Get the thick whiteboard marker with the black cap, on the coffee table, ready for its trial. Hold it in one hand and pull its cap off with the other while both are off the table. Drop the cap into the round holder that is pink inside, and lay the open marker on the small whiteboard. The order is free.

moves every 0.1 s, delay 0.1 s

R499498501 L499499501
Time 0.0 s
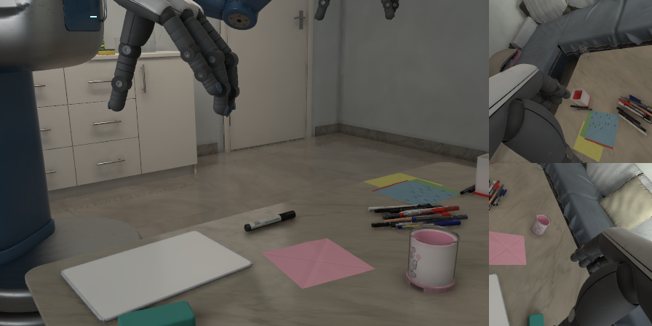C515 R472522420499600501598501480136t521485675i530648677m506649678r482650673l460647646e345412402 L568487550501600500402501520136t521515675i530351677m506351678r482350673l460353646e498477649

Li499500500m500502500
Li497500500m500528498r500515502l500503502
Li494500500m500562479r500559491l502532509
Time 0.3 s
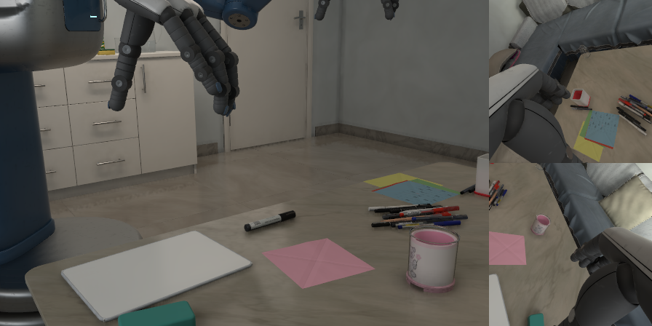C515 R472522420499600501598501480136t521485675i530648677m506649678r482650673l460647646e345412402 L568487550500600500402500520136t521515675i529351677m506352678r482350673l460353646e498477649

Li493500499m502577446r502584458l508576494
Lm503556439r504572424l510587455
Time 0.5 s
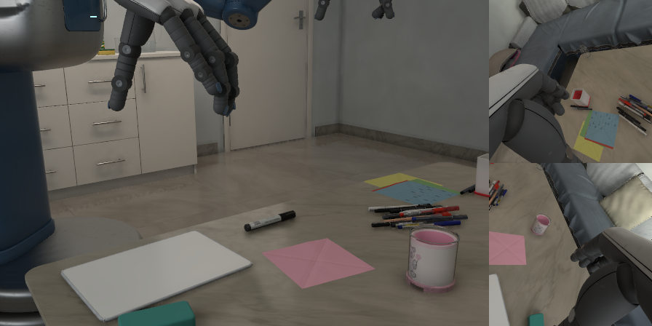C515 R472522420499600501598501480136t521485675i530648677m506649678r482650673l460647646e345412402 L568487550500600500402500520119t521516675i525352677m505398667r482390671l461373653e498477649

R499499501 Lm503525456r502534433l507555431
Lm501506482r501507464l502516447
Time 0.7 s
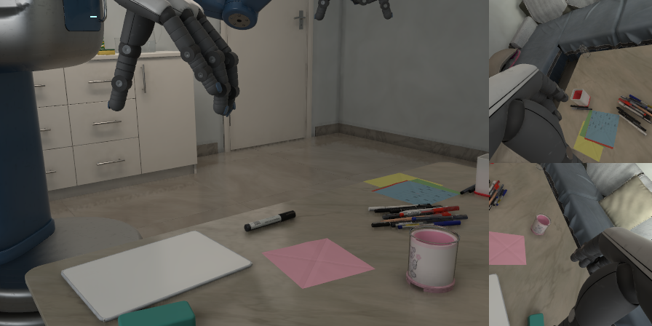C515 R472522420499600501598501480136t521485675i530648677m506649678r482650673l460647646e345412402 L568487550500600500402500520099t521516675i522356678m508435621r485442615l469441624e498477649

Lm500502491r501500491
Lm500500493r501500497l501499496
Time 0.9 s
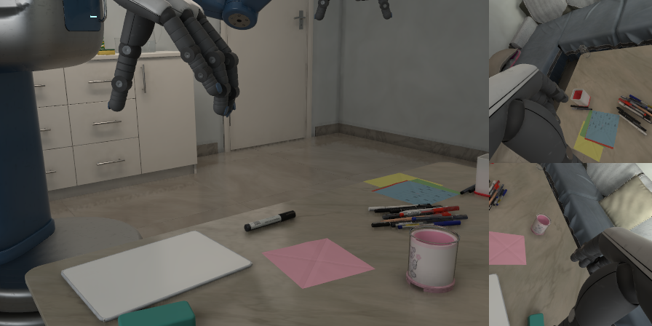C515 R472522420499600501598501480136t521485675i530648677m506649678r482650673l460647646e345412402 L568487550500600500402500520097t521516675i522357678m509438612r485444596l469445588e498477649

Ll501500498
Ri501500500m501500500r500485502l500497502
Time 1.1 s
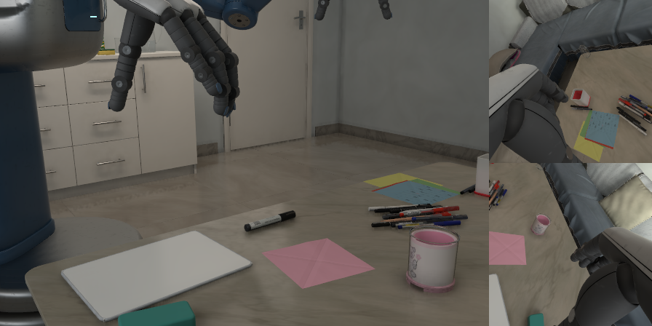C515 R472522420499600501598501480136t521485675i530648677m506649678r482650673l460647646e345412402 L568487550500600500402500520097t521516675i522357678m509438607r486443595l470445586e498477649

Ri503500500m502500500r501441491l502469509
Rm503500500r502416458l509424494
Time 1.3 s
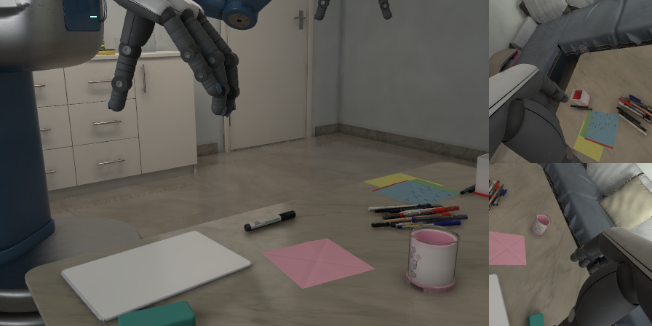C515 R472522420499600501598501480136t521485675i530648677m506649678r482641674l460645647e345412402 L568487550500600500402500520097t521516675i522357678m509438605r486444594l470445585e498477649

Ri503501500r503428424l511413455
Rr501466433l506444432
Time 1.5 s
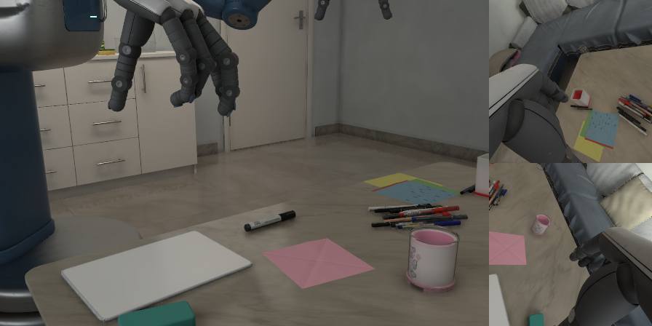C515 R472522420499600501598501480136t521485675i533648677m508649678r484574648l466590651e345412402 L568487550500600500402500520097t521516675i522357678m509438605r486444594l470445585e498477649

Rr501493464l502483451
Rr501500491l501500480
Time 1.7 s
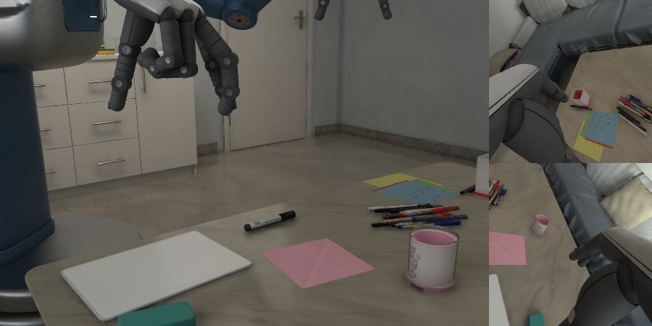C515 R472522420499600501598501480136t521484675i534649677m509649678r485556599l470553597e345412402 L568487550500600500402500520097t521516675i522357678m509438605r486444594l470445585e498477649

Ri500499500r501501497l501501493 Li500499500
Rt500504501i500496501m500496500l501502494 L496504499t500497501i500502500
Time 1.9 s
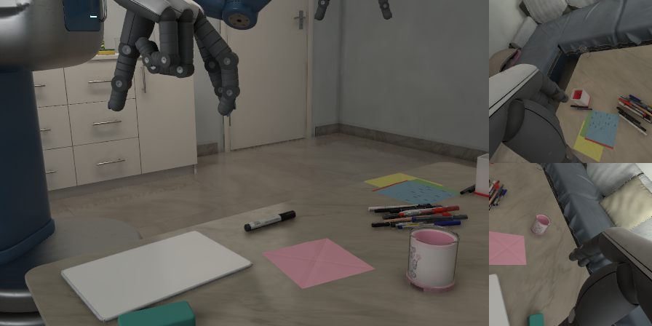C515 R472522420499600501598501480136t521484675i534648677m509649678r486556595l470554590e345412402 L568487550500600500402500520097t521516675i522357678m509438605r486444594l470445585e498477649

R499500502500499500500t500507502i500494501m500493500 L491512495500502500500t500493501i500506500
R501501503501498500500t500510501i500494499m500490500 L484524490500504500500t500490501i500509500
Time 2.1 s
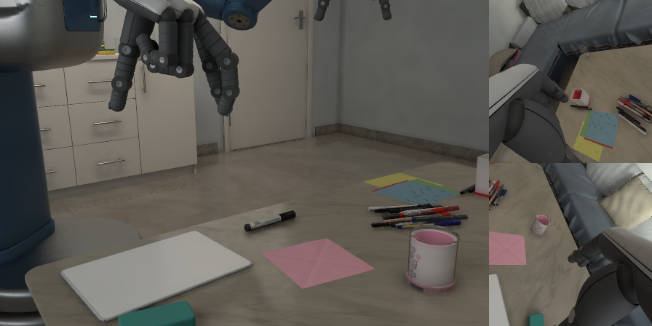C515 R472522420499600501598501480136t521486676i533641679m509647678r486557594l470555585e345412402 L567488550500600500402500520095t522514676i522358678m509438605r486444594l470445585e498478649

R502502504502497500500t500510500i500496498m500489500 L478534485500505500500t499489501i499509500
R502502504502497499500t500511500m500489500 L473541483500506500500t499490500i499510500
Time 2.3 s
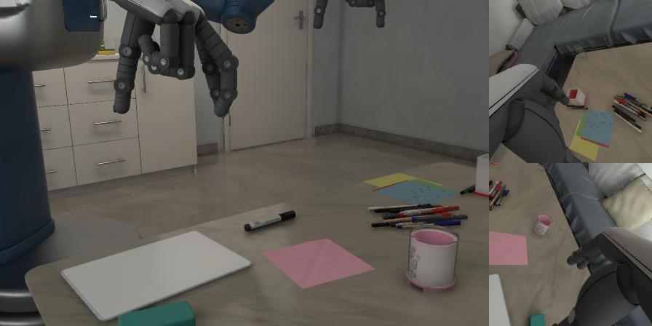C515 R473523421499600502598501482124t522493677i533637680m509641678r486557594l470556584e345413402 L564494547501600500403500523084t522507677i522365678m509438605r486444594l470445585e497480649

R501502505502497499500t500510500i500496499m500489500 L472542482499507500500t500490500i500510500
R501502505502497499500t500510500i500493500m500489500 L472542483499507500500t500489500i500511500e490526501
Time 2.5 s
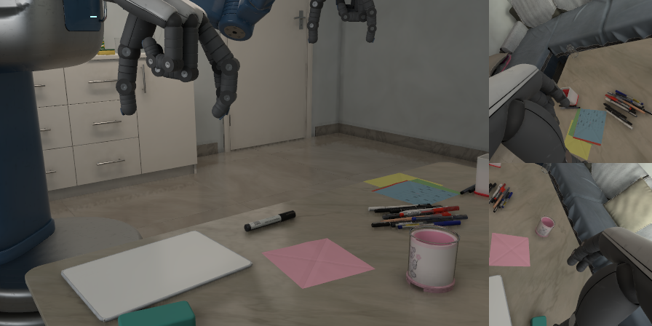C515 R473524422499600503599501484113t522499677i533635678m509633678r486557594l470556584e346413402 L558502544501600501404501527075t521501677i521371678m509438605r486444594l470445585e496486649

R502502504502496500500t500511500i500490500m500489500 L472541482499507501500t500489500i500511500e490524500
R502502503502496500500t500511500i500489500m500489500 L471541482500508501500t500489500i500511500e490523499
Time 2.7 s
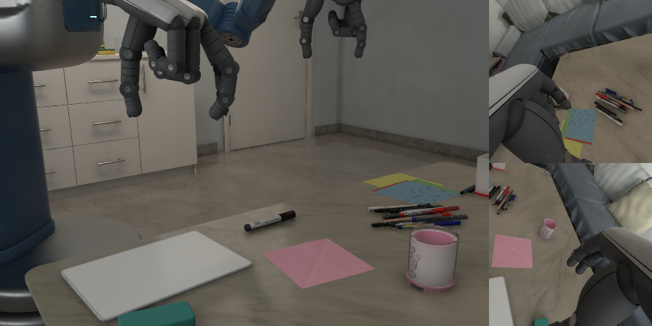C515 R474524423499600505599501486101t522506677i533630678m509626678r486557594l470556584e346414401 L553511540501600500405501532065t521494677i521378678m509438605r486444594l470445585e493491650

R503501503502497500500t500511500i500489500m500489500 L471541482500509500500t500490500i500511494
R502501503502497499500t500510500i500489500m500489500 L471541482499509500500t500491499i500511487
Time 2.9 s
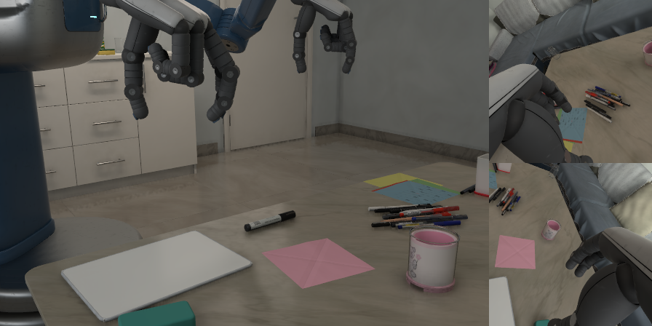C515 R475525423499600506599502489087t522513677i533623678m509619678r486557594l470556584e347415401 L547519536501600500407500537054t521487677i521385678m509438605r486444594l470445585e492496650

R501501503502497499500t500509500i500489500m500489500 L472541483499509500500t500491494i501510482
R501501503502497499500t500509500i500489500m500489500 L471541483499509501500t500490487i502509484
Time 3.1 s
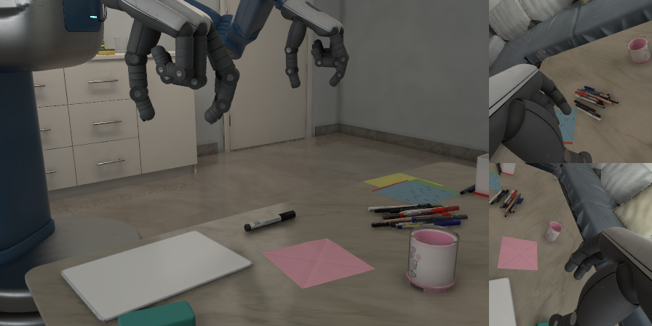C515 R475525424499600507600501491074t522519677i533616678m509612678r486557594l470556584e347416401 L542528533501600500410501543044t521481676i521394669m509438605r486444594l470445585e489501650

R502501503502497500500t500509500i500489500m500489500 L471541483500509501500t501491484i502509491
R502501503502496500500t500509500i500489500m500489500 L472541482499509500500t500496491i501504497e488519497
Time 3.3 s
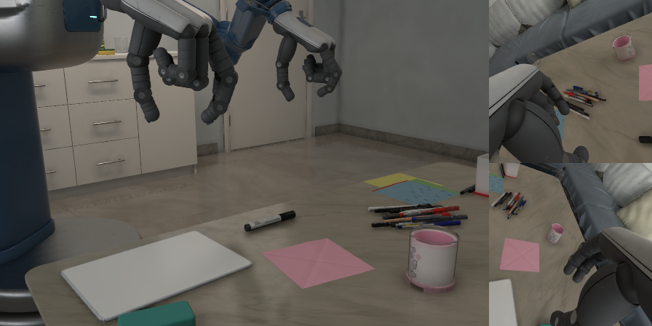C515 R476526424500600509600501493062t522524677i533609678m509605678r486557594l470556584e347416401 L536536529500600500413500549034t522474668i523400658m509438605r486444594l470445585e486506650

R502501503502496500500t500510500i500489500m500489500 L472541482499509500500t501496491i500503499
R501501503502497499500t500510500i500489500m500494500 L472541483499509500500t501494493i500503500
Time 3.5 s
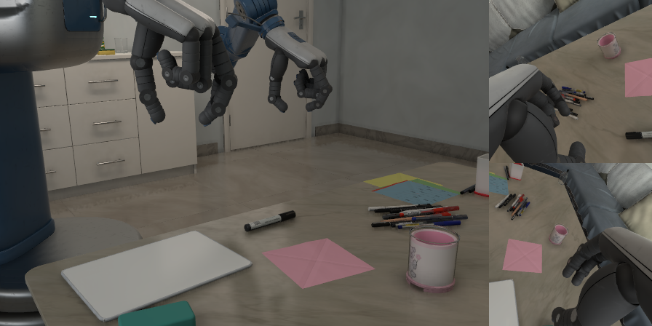C515 R476526425499599510600501496049t522530677i533602678m508598678r486557594l470556584e348418400 L531545525501600500416500554030t522471661i524403657m509438605r486444594l470445585e484510649

R501501503502497499500t500510500i500493500m500495500 L472541483499510500500t502491494
R501500503502497500500t500504500i500495500m500496500 L473542483499510500500t500499501i500503499l500500499
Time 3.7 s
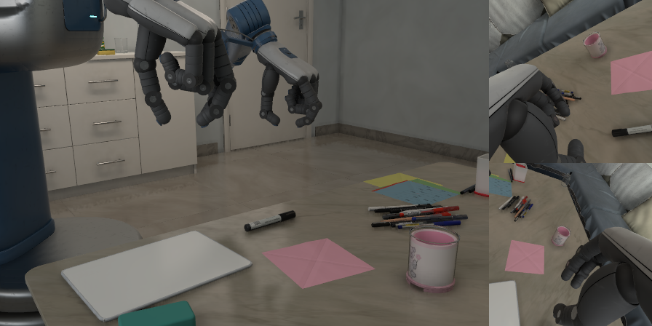C515 R477527425499599512600501498037t522536677i533595678m508594678r486557594l470556584e348419400 L525553522500600500420500559025t523467656i524404656m509438605r486444594l470445585e482513649

R502501504502496500500t500504500i500496500 L473542483499510500500t501493499i502509496m500500497r500499497l500499497
R501501503502496500500t500503499i500498499m500498499 L474542482499510500500t500502499i500501500m500500501r500499500l500500499e489515492
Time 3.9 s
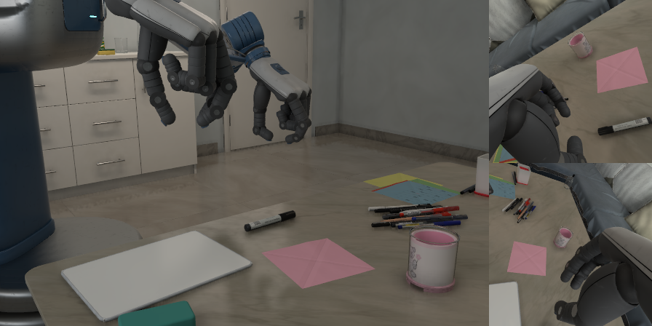C515 R477527426499599513600501500031t522539677i533593678m508591678r486557594l470556584e348421399 L520562518500600500424500565022t523465656i524406656m509438605r486443594l470445585e479517648

R501501502502497499500t501512497i500494498m500495498r500500497l500500498 L474542482499510500500t501499498m500500501e490514491
R501500502502497499500t500502500i500499500m501500500r500499500l500499500 L476542482499509500500t501499499i499496502e490514490
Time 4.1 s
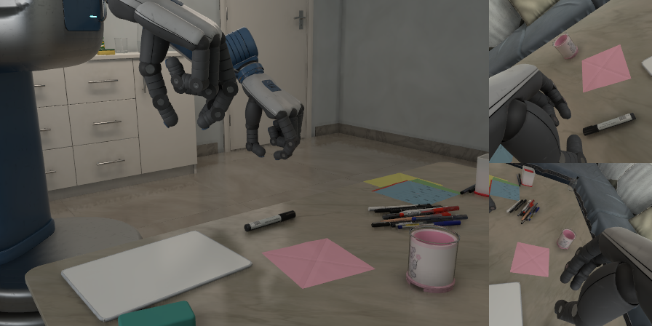C515 R478528426498599514600501504027t522542676i533590678m508590677r486557594l470556584e348424399 L514570514500600500429500570018t524463655i525409655m509438604r486443593l469445583e476520646

R501501503502497500500t500504499i500498500m500498500r500500499l500500499 L477543482499509500500l501500501
R501500503502497500500t500508498i499496499m500496499r500501496l501501497 L481542483499508500500t500498500i500499500
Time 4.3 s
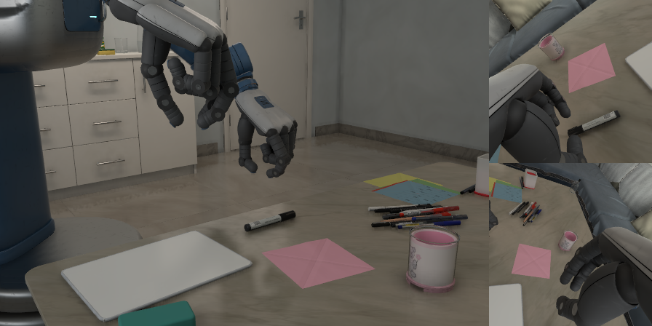C515 R478528426499599516600500506021t522546676i533589677m509588677r486557593l469555584e348427398 L509579510500600501434500575019t524463654i524406656m509438605r486443594l469445584e474523645

R501500502502497500500t499497501i500501501m500501501r500500501l501500501 L486538484499507500500
R500500502m500503501 L492530488
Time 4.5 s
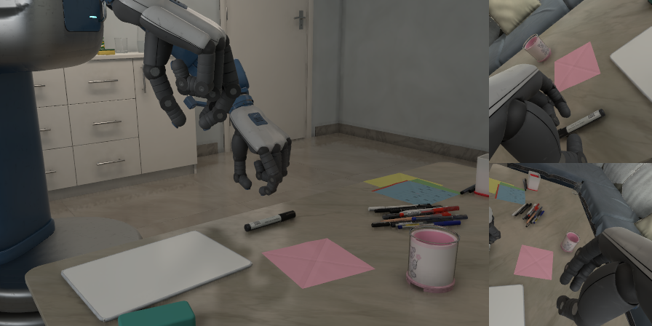C515 R479529427498599517600500508015t522550674i533586677m509586677r486558590l470556582e347431398 L506588507500600501438499578018t524462654i524406656m509438605r486443594l470445585e472526642

R500500502501499500500i501504501r500500503l500500502 L497521492
Rr500500501l500500501 L500511496
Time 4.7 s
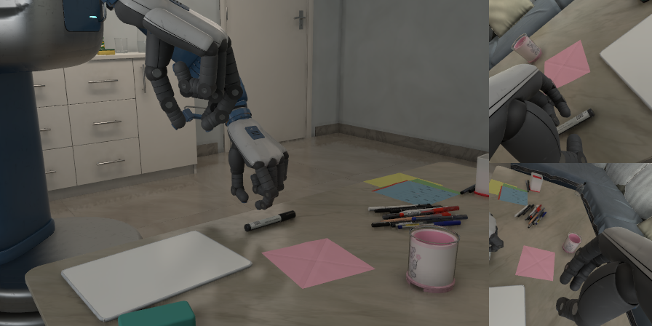C515 R479529427498598518600501509024t521544677i533589678m509589678r486557593l470555584e347434397 L504594504500600501440499580018t524462654i524405656m509438605r486443594l470445585e470528639

L500504499499500500500
L500499500
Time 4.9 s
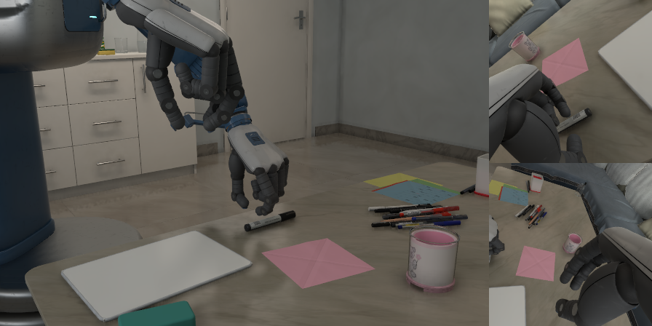C515 R480529427498598518600501509026t521543677i534590678m509590678r486557593l470556584e347436397 L504596504500600500440500580018t524462655i524405656m509438605r486443594l470445585e469529638

hold
hold
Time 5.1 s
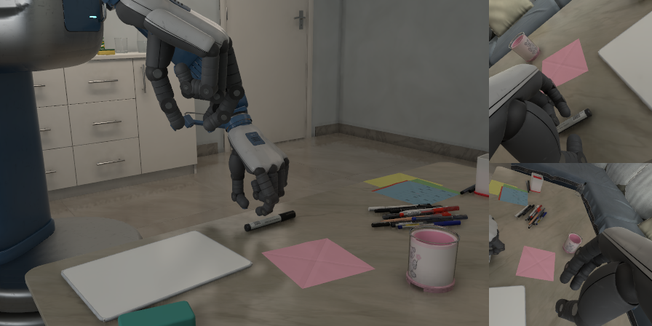C515 R480529427498598518600501509026t521543677i534590678m509590678r486557594l470555585e347436397 L505596504500600500440500580018t524462654i524405656m509438605r486443594l470445585e469529638

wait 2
R496497501
R495496502 L499498501
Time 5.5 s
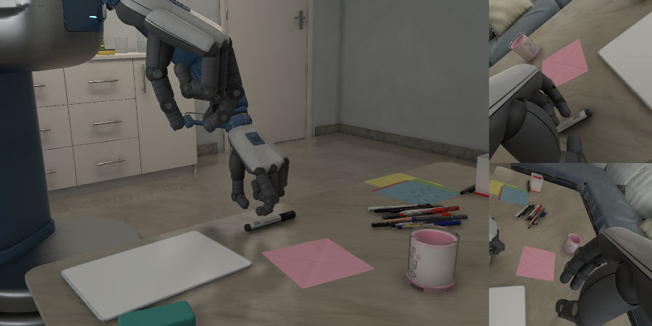C515 R480529427498598518600501509026t521543677i534590678m509590678r486557594l470555585e347436397 L505596504500600500440500580018t524462655i524405656m509438605r486443594l470445585e469529639

L499497501
hold
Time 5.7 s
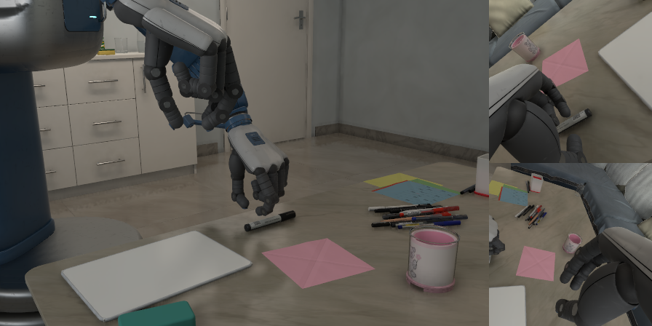C515 R479529427498598518600500509026t521543677i534590678m509590678r486557594l470555585e347434397 L504596504500600500440500580018t524462655i524405656m509438605r486443594l470445585e469529639

hold
hold
L500499500t500498500i500502500
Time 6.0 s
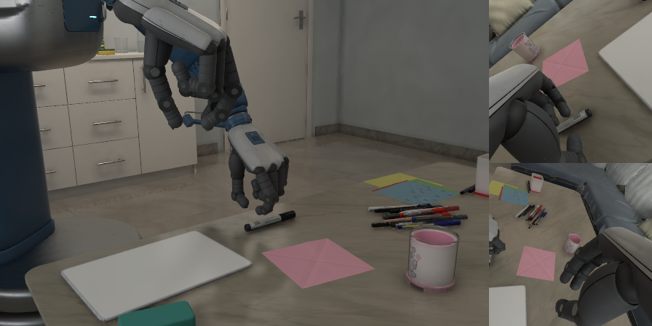C515 R479529427498598518600500509026t521543677i534590678m509590678r486557594l470555585e347433398 L504596504500600500440500580018t524462655i524405656m509438605r486443594l470445585e469529639

L500501499i500502499m500500499
L501502498t500501500i500501500m500499500
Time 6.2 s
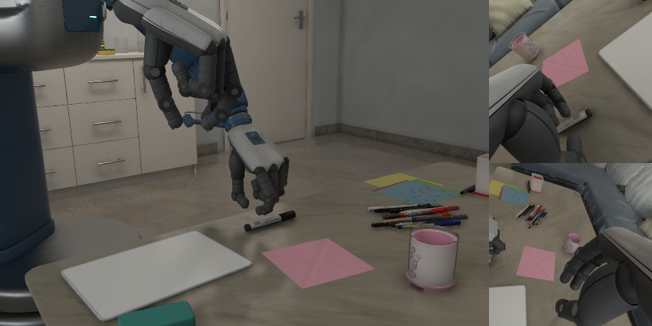C515 R479529427498598518600501509026t521543677i534590678m509590678r486557594l470555585e347433397 L505596504500600500440500580017t524461655i524406656m509438605r486443594l470445585e469529639

L501503498500501500500t500501500i500501500m500499500
L502503498t501496499i501505499m500500498r500500498l500499498
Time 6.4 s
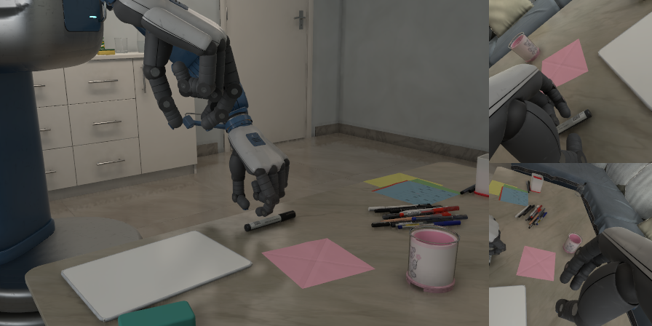C515 R479529427498598518600500509026t521543677i534590678m509590678r486557594l470555585e347433398 L505597503500600500440500580017t524461655i524407656m509438605r486443594l470445585e469529638

L502503498500501499500t500498500i500501500m500500501r500501500l500499500
L502502497t500497499i500503499m500501500r500500499
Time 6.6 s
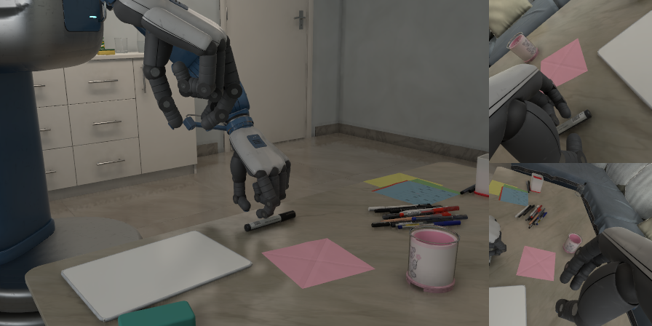C515 R479529427498598518600501509026t521543677i534590678m509590678r486557594l470555585e347433398 L505598502500600500441500581014t524459654i525409656m509438604r486443593l470444584e469529637

L502502498500501500500t500501501i500498501m500500502r500500501l500501501
L502503498500501500500i500499501
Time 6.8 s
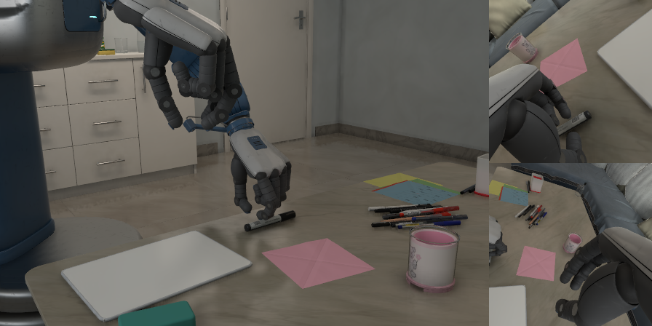C515 R479529427498598518600501509026t521543677i534590678m509590678r486557594l470555585e347433397 L506598502500600500441500581013t524458654i525409656m509438605r486443593l470444584e469529636

L502503498
L501503497
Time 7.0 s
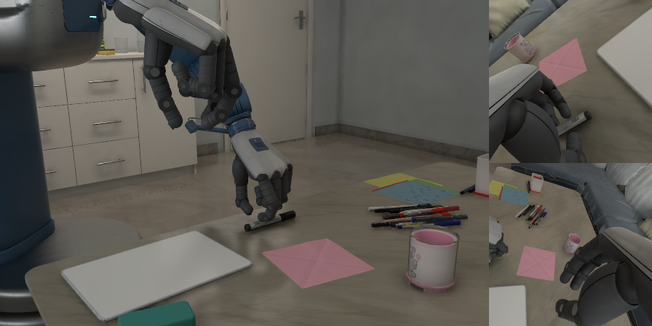C515 R479529427498598518600501509026t521543677i534590678m509590678r486557594l470555585e347433398 L506599501500600500442500581015t524459655i525408657m509438606r486443594l470445585e469529636

L502503498
L501504499
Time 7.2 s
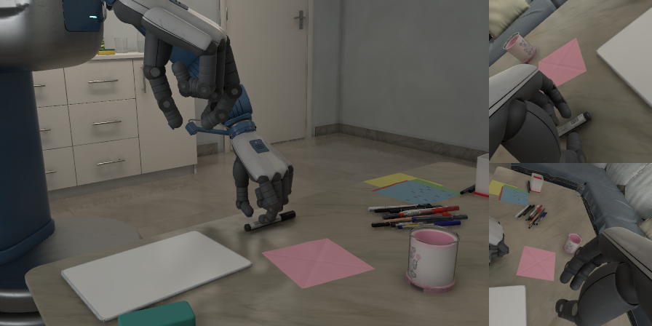C515 R479529427498598518600501509026t521543677i534590678m509590678r486557594l470555585e347433397 L507600501500600500442500581015t524459655i525408657m509438606r486443594l470445585e469529635

L501504499
L500504498e501498496
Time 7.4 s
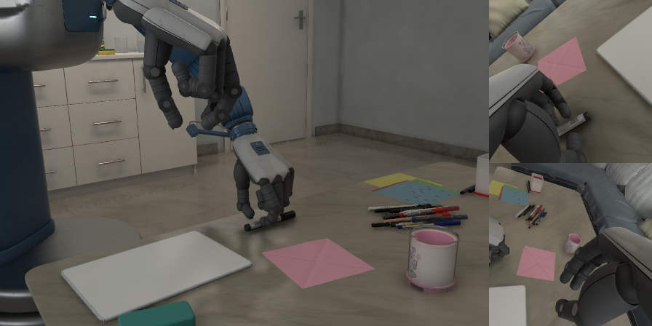C515 R479529427498598518600501509026t521543677i534590678m509590678r486557594l470555585e347433398 L507601500500600501442500581015t524459655i525408657m509438606r486443594l470445585e469529634

L501503498
L502503499
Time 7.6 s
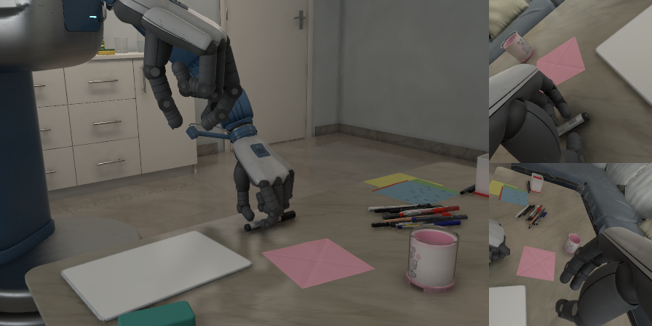C515 R479529427498598518600501509026t521543677i534590678m509590678r486557594l470555585e347433398 L507602500500600500442500581015t524459655i525408657m509438606r486443594l470445585e469529634

L501504499
L501505499
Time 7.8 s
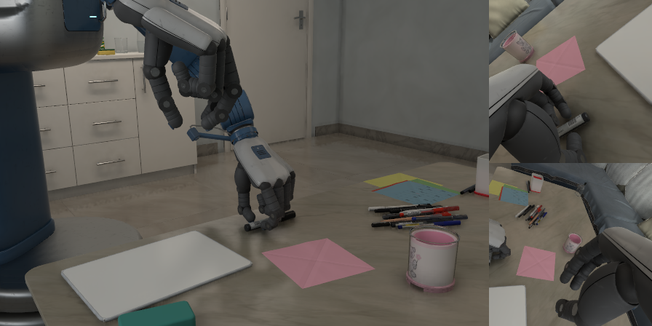C515 R479529427498598518600501509026t521543677i534590678m509590678r486557594l470555585e347433397 L508603499500600500442500581015t524459655i525408657m509438606r486443594l470445585e469529633

L501504499
L501504499
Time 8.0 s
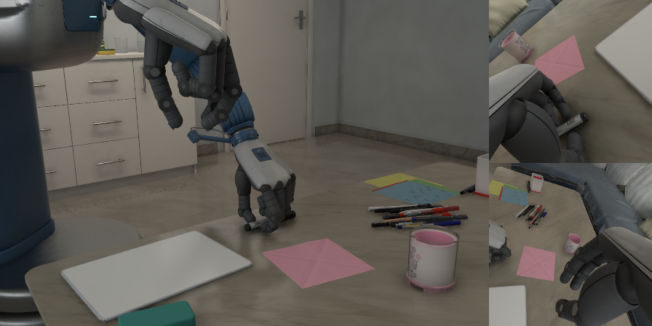C515 R479529427498598518600501509026t521543677i534590678m509590678r486557594l470555585e347433397 L508604499500600500442500581015t524459655i525408656m509438606r486443594l470445585e469529632

L499498501
L498498502i499498501
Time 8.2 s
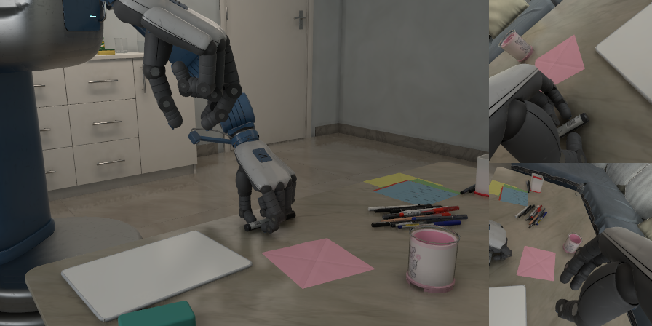C515 R479528427498598518600500509026t521543677i534590678m509590678r486557594l470555585e347433397 L508604499500600500442500581014t524460655i525410655m509438606r486443594l470445585e469529632

Li499498501
hold
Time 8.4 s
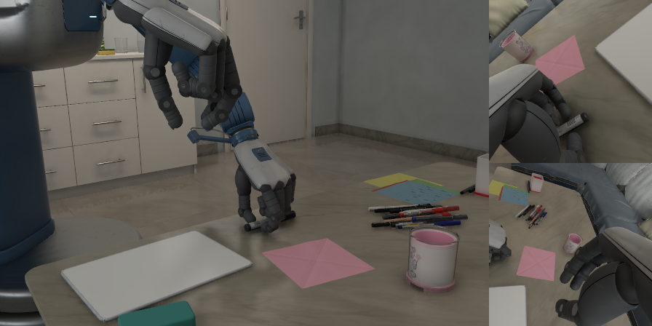C515 R479529427498598518600501509026t521543677i534590678m509590678r486557594l470555585e347433397 L508604499500600500442500581015t524460655i525408656m509438606r486443594l470445585e469529632

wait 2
Lt500497500i500502500
Lt500494500i501505500
hold
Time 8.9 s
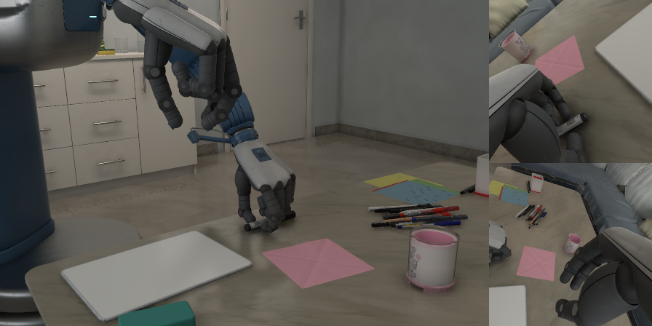C515 R479529427498598518600501509026t521543677i534590678m509590678r486557594l470555585e347433397 L508604499500600500442500581015t524459655i524408656m509438606r486443594l470445585e469530632

Li501505500
Li500505500
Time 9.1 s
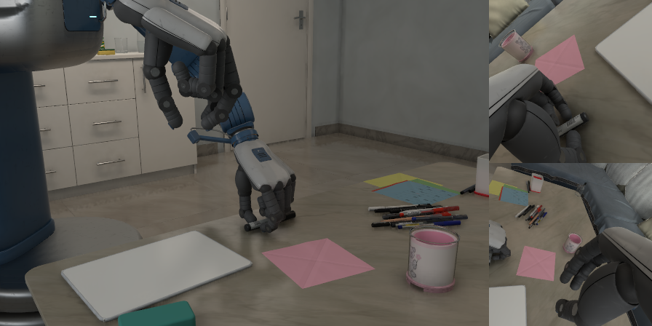C515 R479529427498598518600501509026t521543677i534590678m509590678r486557594l470555585e347433397 L508604499500600500442500581009t524455655i525411656m509438606r486443594l470445585e469530632

Lt500498499i500505500
Lt500497499i500505500
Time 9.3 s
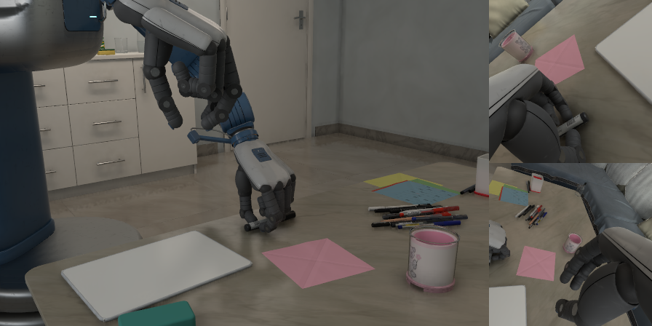C515 R479529427498598518600501509026t521543677i534590678m509590678r486557594l470555585e347433397 L508604499500600500442500581006t524454655i525414656m509438606r486443594l470445585e469530632

Lt500497500i501505500
Lt500501500i500501500
